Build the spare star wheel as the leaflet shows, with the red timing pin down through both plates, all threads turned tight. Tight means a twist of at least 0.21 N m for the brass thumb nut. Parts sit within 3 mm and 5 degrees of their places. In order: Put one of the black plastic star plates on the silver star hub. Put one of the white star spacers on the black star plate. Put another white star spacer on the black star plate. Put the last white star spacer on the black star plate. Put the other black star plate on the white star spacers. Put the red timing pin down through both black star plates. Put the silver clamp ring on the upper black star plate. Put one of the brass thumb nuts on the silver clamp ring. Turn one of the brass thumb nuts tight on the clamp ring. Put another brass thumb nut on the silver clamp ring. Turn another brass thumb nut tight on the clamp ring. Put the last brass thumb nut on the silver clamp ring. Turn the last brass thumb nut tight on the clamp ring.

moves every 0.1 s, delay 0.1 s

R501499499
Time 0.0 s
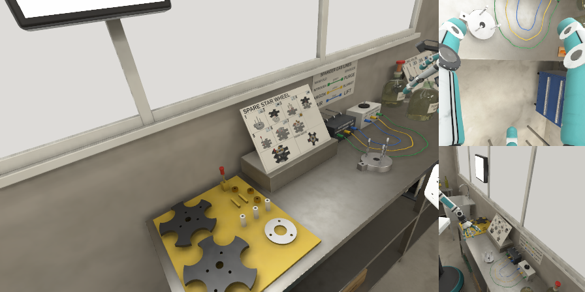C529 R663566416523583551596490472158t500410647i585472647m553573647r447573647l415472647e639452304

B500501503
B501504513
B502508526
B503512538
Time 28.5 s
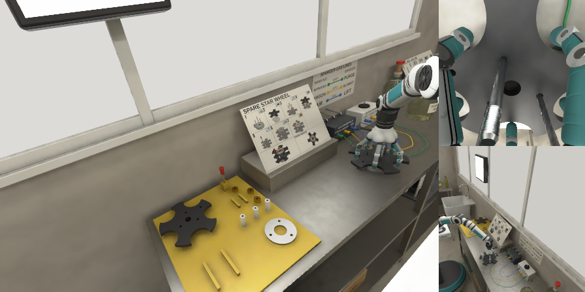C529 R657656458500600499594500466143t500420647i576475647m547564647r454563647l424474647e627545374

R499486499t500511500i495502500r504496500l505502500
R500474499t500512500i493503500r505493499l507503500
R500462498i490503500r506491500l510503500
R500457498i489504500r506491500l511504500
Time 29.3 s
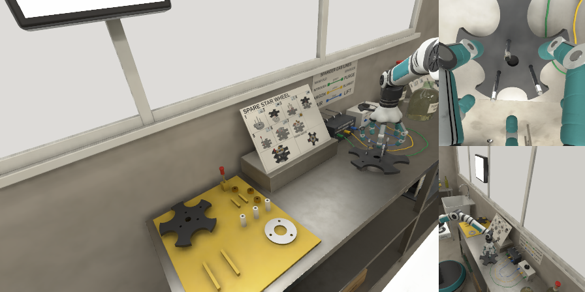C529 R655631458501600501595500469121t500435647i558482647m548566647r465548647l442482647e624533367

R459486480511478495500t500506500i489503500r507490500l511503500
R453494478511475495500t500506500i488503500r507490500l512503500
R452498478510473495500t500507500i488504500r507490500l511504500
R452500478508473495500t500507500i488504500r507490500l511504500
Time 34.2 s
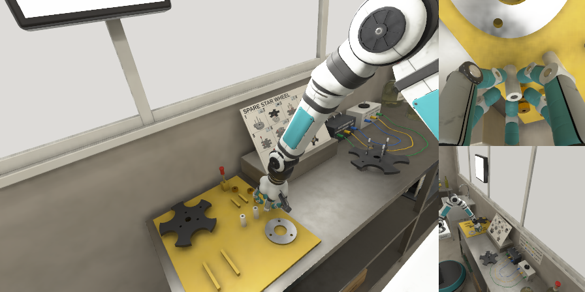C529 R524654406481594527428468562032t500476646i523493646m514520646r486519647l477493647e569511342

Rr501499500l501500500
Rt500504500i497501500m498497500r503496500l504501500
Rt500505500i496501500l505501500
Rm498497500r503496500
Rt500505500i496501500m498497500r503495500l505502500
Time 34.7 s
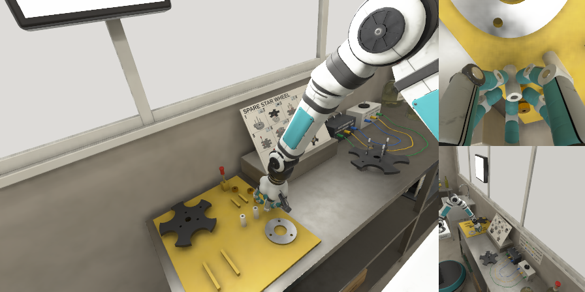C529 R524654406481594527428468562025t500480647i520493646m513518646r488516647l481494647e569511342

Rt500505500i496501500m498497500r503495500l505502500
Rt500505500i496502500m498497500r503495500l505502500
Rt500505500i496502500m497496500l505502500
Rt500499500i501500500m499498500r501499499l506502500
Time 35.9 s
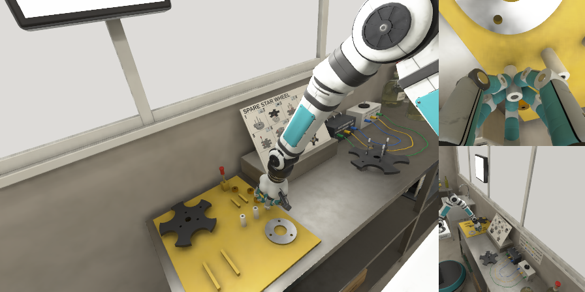C529 R524651406481594527428468562015t500485646i517495647m511514646r492511647l487496646e569509341

R501476499i487503493l511504493
R501482500t500509496
R501490500t500509495l512504493
Ri486503492m492491494r508489492
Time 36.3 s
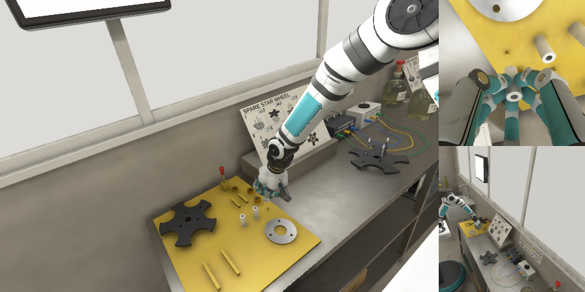C529 R524642406481594527428468562015t500485647i516495646m511514646r492511647l487496646e573505335

Rt500510495
Rr509488492l512504492
R502499500i485504492m492490493l513504492
R509496502500502500500t500510494r509488492
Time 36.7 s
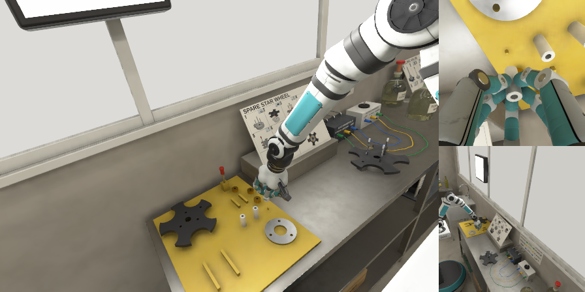C529 R524642406481594527428468562014t500485647i516495646m510514646r492511647l487496646e573505335

R519493506500505500500i485504491
R531489511500507500500t500511494i484504491m491490493r509488491
R542486516500510500500l514505492
R548484518500511500500
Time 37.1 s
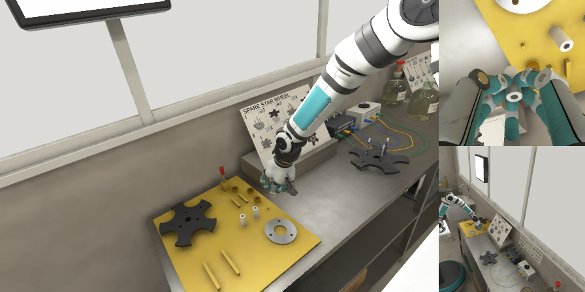C529 R534639409483594528433468567014t500485646i516495646m510513646r492511647l487496646e577503334

R550485518499511500500
R550485518499512500500
R550485519500512499500
R549486518501511499500
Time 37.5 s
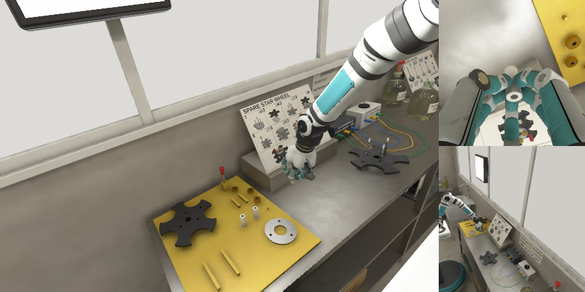C529 R555632418488595530446469578014t500485646i516495646m510514646r492511647l487496646e586500332

R549487518501511500500
R550487518500512500500
R550487518500512499500
R550488518501511499500
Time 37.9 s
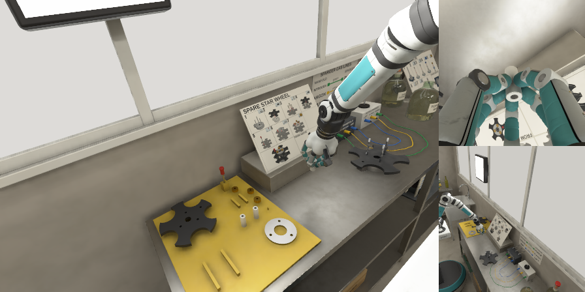C529 R577627426493595532460468586014t500485646i516495646m510514646r492511647l487496646e593499332

R550489518501511499500
R550490518501511499500
R550490518500511500500i484503491r509488492
R550490518500510500500
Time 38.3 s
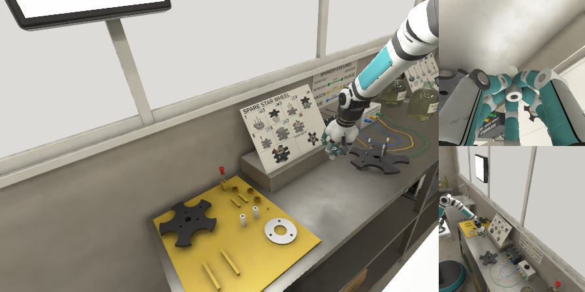C529 R601622435499594533476468592014t500485646i516495646m510514646r492511647l487496646e600500334

R550491518500510500500
R550492518500510500500
R550492519500509499500
R550493518500509499500
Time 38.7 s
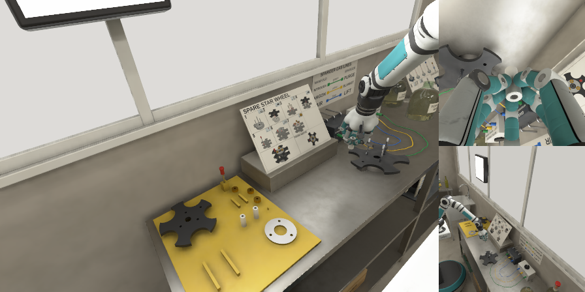C529 R620619443503595532488468594014t500485646i516495646m510514646r492511647l487496646e605502338

R549493518499509500500
R550493518499509500500
R550494519498508500500
R550495519498508500500
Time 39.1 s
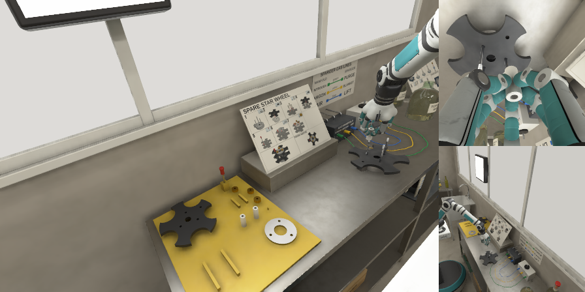C529 R642616451507595530501470595014t500485646i516495646m510514646r492511647l487496646e612507345

R549496518497508501500
R544500515497507501500
R537504513498505500500
R524508508499503499500
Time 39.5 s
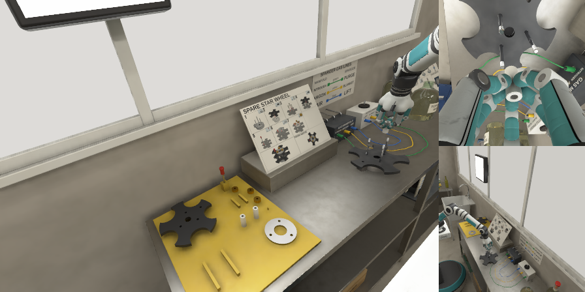C529 R662616459508597524512475596014t500485646i516495646m510514646r492511647l487496646e621517354

R511510503t501511494i483502490m492489493l514504491
R503506500500501500500
hold
hold
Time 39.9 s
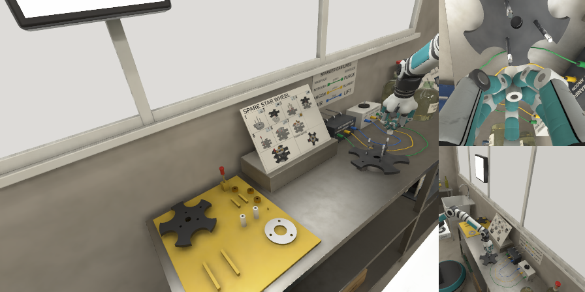C529 R667620461509597523514476596014t500485646i516494646m511513646r492511647l487496646e625522359

hold
R500499499
R500500499
R499502498
R498503498
R498503498
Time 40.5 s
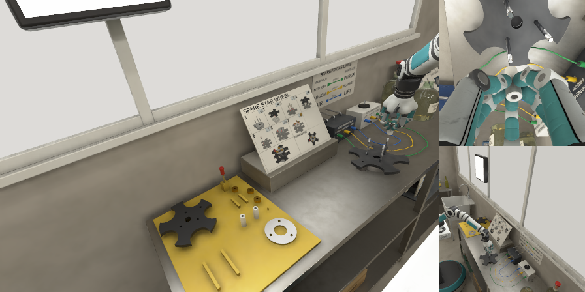C529 R667621461509597523514476596014t500485646i516494646m511513646r492511647l487496646e625522359

R498503498
R499504498
R499504499
R499504499
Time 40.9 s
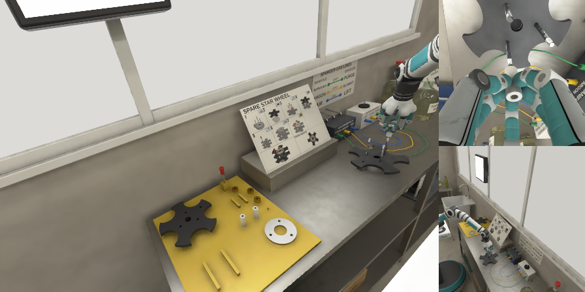C529 R667623461509597523514476596014t500485646i516494646m511513646r492511647l487496646e625523359

R499503498
R499503498499500500500
R499503498t501511494i483504491m491490493r508488493
R499504499
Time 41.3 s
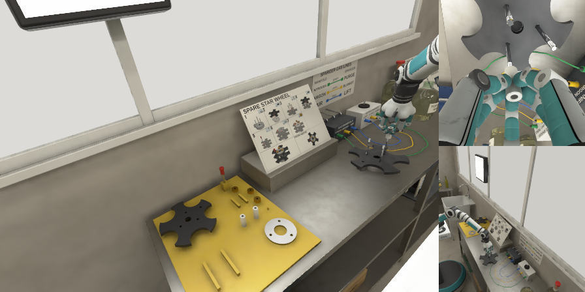C529 R666625461509597522514477596014t500485646i516494646m511513646r492511647l487496646e625523360

R500503499
R500501499
hold
hold
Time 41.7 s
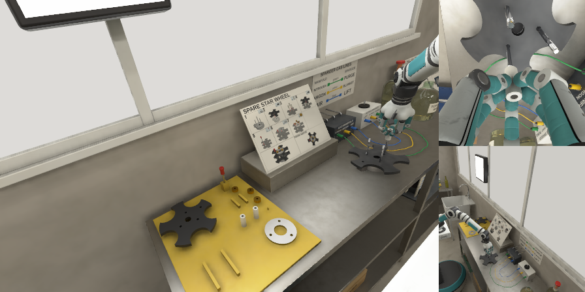C529 R666627461509597522514477596014t500485646i516495646m510513646r492511647l487495646e625524361

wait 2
R498498498
R498498497t501511494i483503490
Rt501511494
Rt501511494
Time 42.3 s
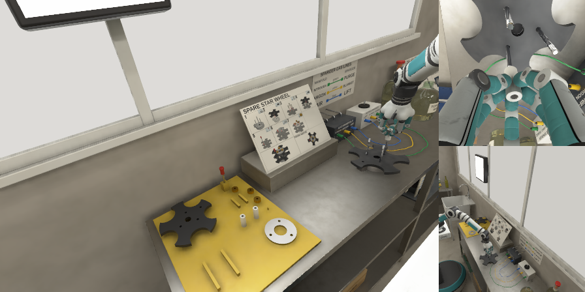C529 R666626460509597522514477596014t500485646i516495646m510513646r492511647l487495646e625524360

Rt501511494
Rt501511494r509489492
R499504498t501511494
R499512499t501511494
R500518499t501511494
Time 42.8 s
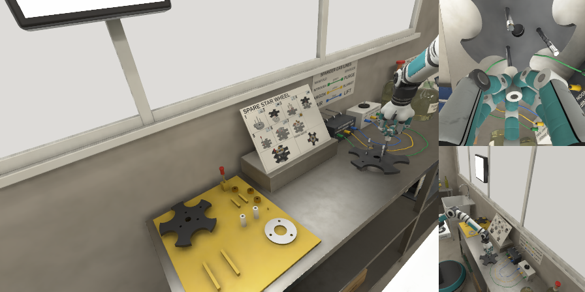C529 R666629460509597522514477596014t500485646i516495646m510513646r492511647l487496646e625525361

R500521499t501511493
R500523498t501511494
R500523498t501511494r508488492
R500520499t501511494
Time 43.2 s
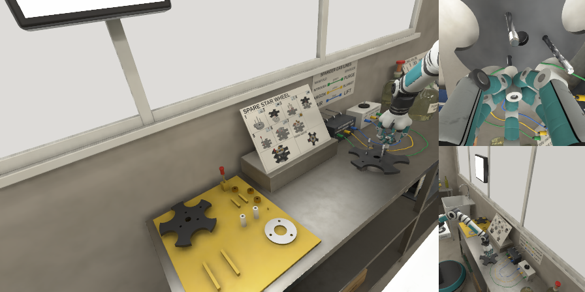C529 R666638460509597522514477596014t500486646i516495646m510514646r492511647l487496646e626528363

R500517499t501511494
R500512499t501511494m492490493
R499508498t501511494
R500504499t501511494
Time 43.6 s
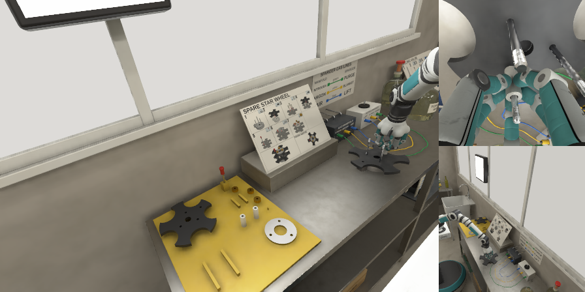C529 R666646460509597522514477596014t500485646i516495646m510513646r492511647l487496646e627532366

Rt501511494
Rt501511494
Rt501511494
Rt501511494m492491494r508489492l513504492
Rt501505498i492501496m496496498r504495497l507502497
R499499499t500499500i500500501m500499500r500500501l501500500
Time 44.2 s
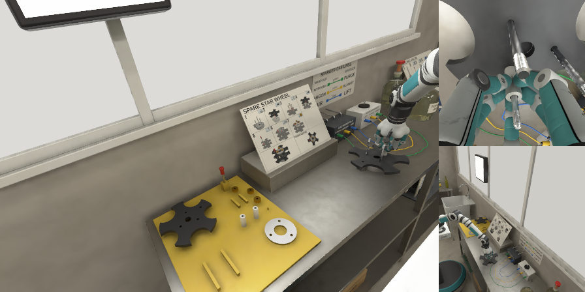C529 R666646461509597522514477596014t500485646i516495646m510514646r492511647l487495646e628532366

R499500499i501500500m501500500r500501500l499500500
Rm500501499
R500500498t500500499i500500499m500501499r500501499l499500499
R500499498t500499499i501499499m501501499r499501499l499500499
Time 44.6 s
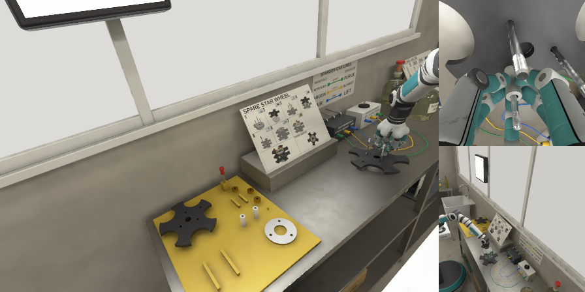C529 R666646461509597522514477596018t500484647i518494647m511515646r491512648l485495647e627532366

R500491498t500494499i505498499m503504500r496505499l494498499
R500479499t500492500i508497500m505507501r494508499l492497500
R499466499t500494501i506498501m504506501r496506500
R497458498i502499501m502503501l496499501
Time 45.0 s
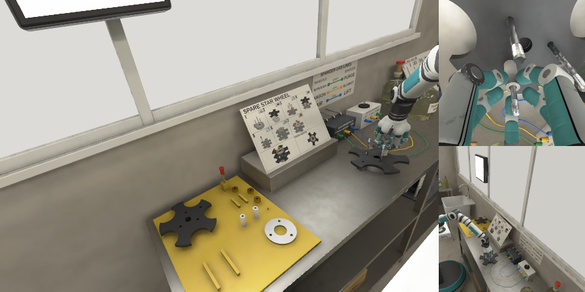C529 R666639460509597522514477596032t500477646i524492646m515520646r486518646l479493646e627529364

R486462492501498499500i499500500m499500500
R469473485503496499500m498498500
R456484480504494499500
R451492478503494500500
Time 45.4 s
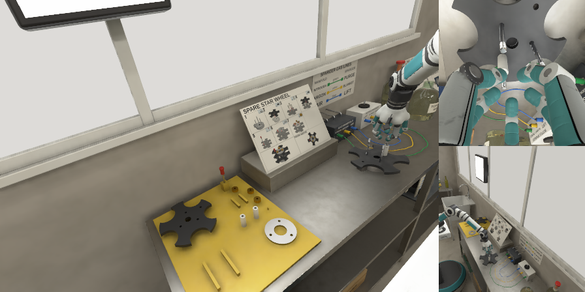C529 R657627457509596525510474596033t500476647i523492647m514520646r486519647l478493647e622520358

R449497477503493500500
R449498477503493500500
R450498477502492500500
R450499477501492500500
